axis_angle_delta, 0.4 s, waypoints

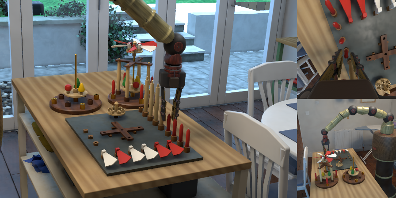R 777 -230 894, -1 1 -100, -90 44 1, 27. Base. Camera -308 -1543 1561, 56 75 -33, 81 -58 5

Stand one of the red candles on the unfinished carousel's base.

position: 0.0 0.0 -1.8; rotation: -0.22 -0.63 0.75 0.7; gripper: 0.8
base: 0.0 0.0 0.0
